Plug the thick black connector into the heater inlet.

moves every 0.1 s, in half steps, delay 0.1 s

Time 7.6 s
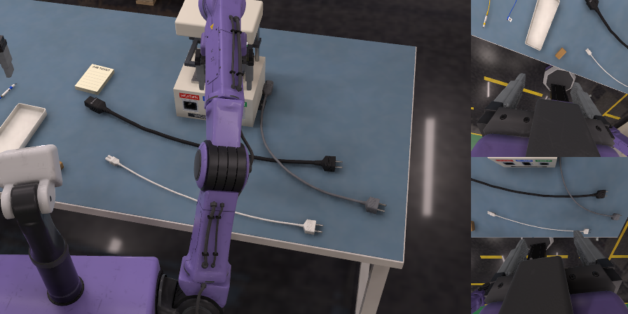C549 R488743517500600500600500497094e488722440 L355734520500600500600500497094e349725450

hold
R500500500500498500500
R501502501500494497500
R504506504500484494500
R506512509502472490500
R508518514503456486500
R511522520505442479500
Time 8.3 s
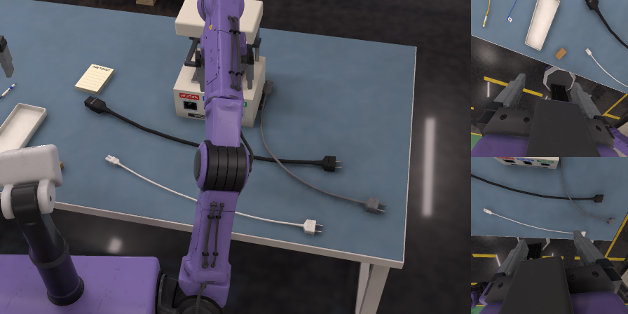C549 R488745518504600501600496509094e488722441 L355734520500600500600500497094e349725450

R512524527505426473500
R508526534505410468500
R505526543503394463500
R496524551502380456500
R488520559502366451500
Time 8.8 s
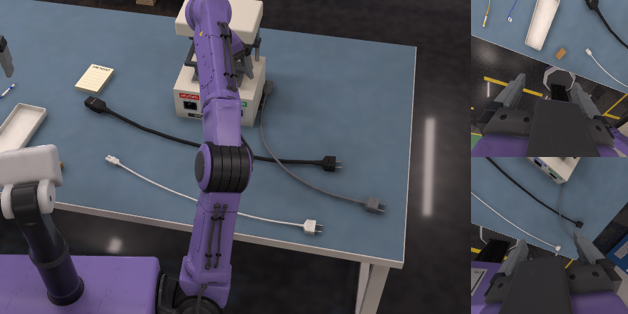C549 R490750525521597511576477561094e489722440 L355734520500600500600500497094e349725450

R472514569502354442500
R453506576501342432500
R428496581503330422500
R400484583504320412500
R370472578509314400500e523500489
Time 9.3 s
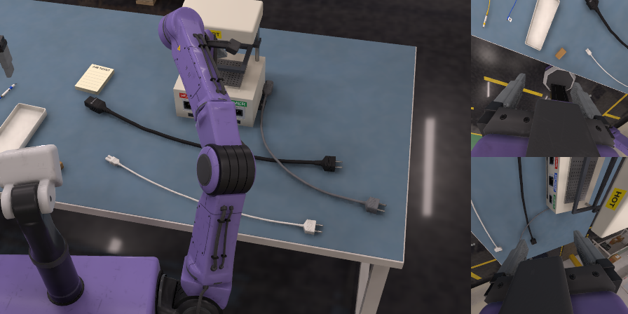C549 R481751539535584542475465590094e490722438 L355734520500600500600500497094e349725450

R340456571516308384500e526502489
R321440559529308363500e531502486
R324424548547322349500e540504484
R351416536564348347500e550508482
R379416519575374358500e557512484
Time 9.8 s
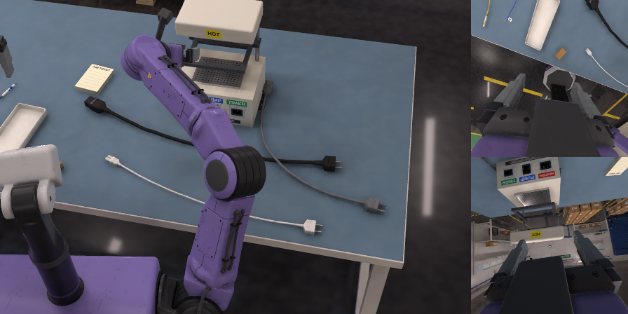C549 R452741551513547587403523503094e495722436 L355734520500600500600500497094e349725450

R394426502580394373500e560516487
R391438483581402383500
R379456458578404385500
R371480433574406387500e552524494
R370512411570408385500e548524495
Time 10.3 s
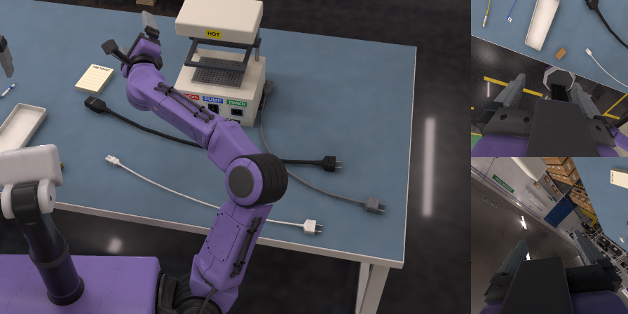C549 R434729549475506597451585482094e503724434 L355734520500600500600500497094e349725450

R382546395566410384500e547526497
R397578385561414382500e545526498
R420606383559420382500
R444626387554424384500
R472640396552430384500e538528499
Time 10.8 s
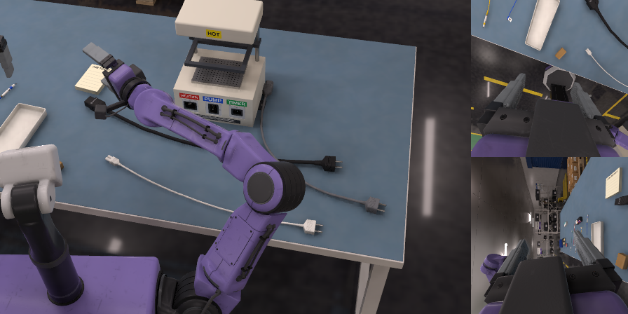C549 R412742527427511567533592521094e513729433 L355734520500600500600500497094e349725450

R499648412547436385500e535526502
R527650430543444386500e531526503
R550644451542452390500e528524506
R566630470537458397500e523522506
R577614487534466406500e520520506
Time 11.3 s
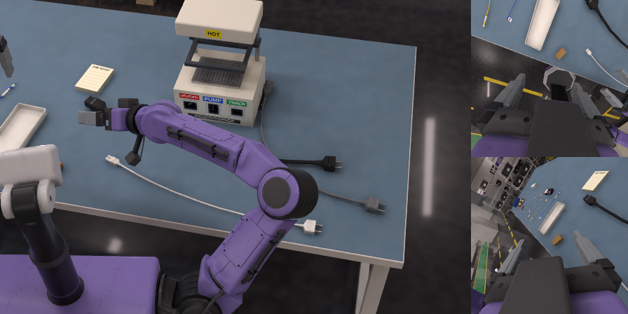C549 R415769514427549548567541562094e519734433 L355734520500600500600500497094e349725450

R581594497528474414500e515518505
R581576506525480425500e513516504
R573558510521484435500e510512504
R565544512518488447500e508508503
R552532511515492458500e506506503
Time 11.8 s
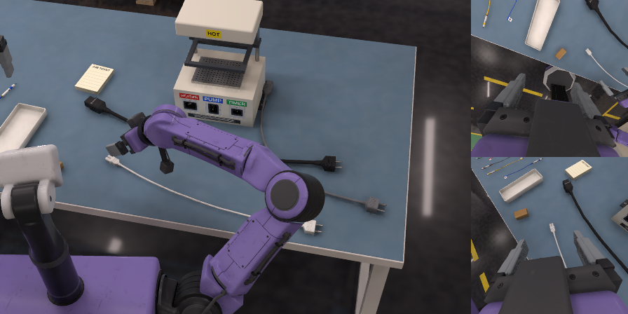C549 R429783514449571549566496575094e522737434 L355734520500600500600500497094e349725450

R539520509512496469500e504504501
R524512507e501502501
hold
hold
hold
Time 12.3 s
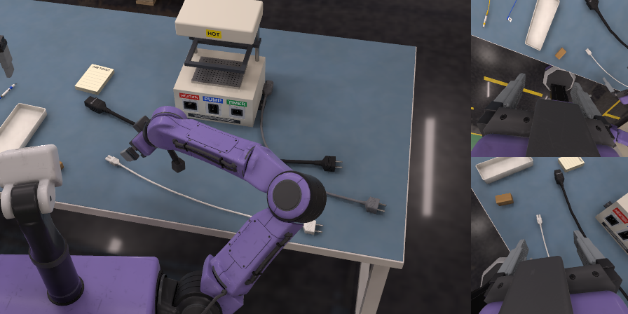C549 R434786515458574552563483576094e522737434 L355734520500600500600500497094e349725450

hold
R493504524494498497460
R485512551489496494500
R476524587480492491500
R468536611475490488500
R465546625472488488500
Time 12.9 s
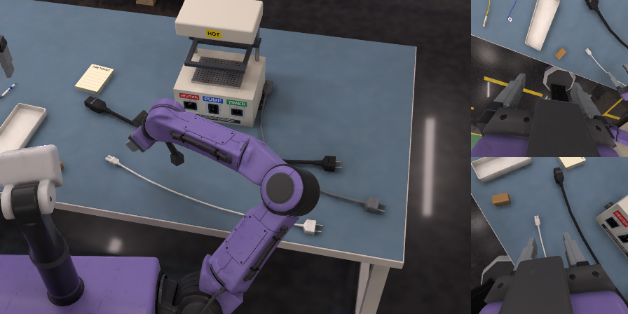C549 R432788523459579546561486578054e515738444 L355734520500600500600500497094e349725450

R464554629472486488500e395552627
R464564629472486488500e383570624
R464572627472488488500e369586618
R463584620476490490500
R461592610485492493500
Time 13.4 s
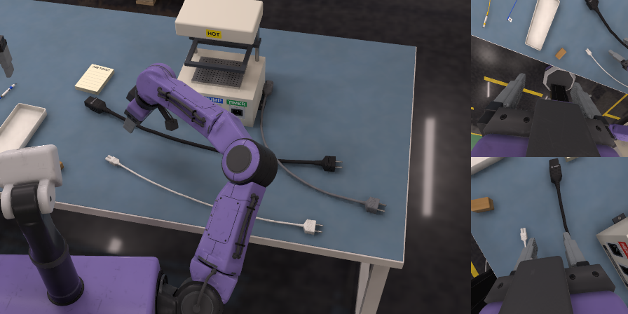C549 R427797545463588528554495584054e498746463 L355734520500600500600500497094e349725450

R462596590
R465590570
R472576549
R478558532
R487538518
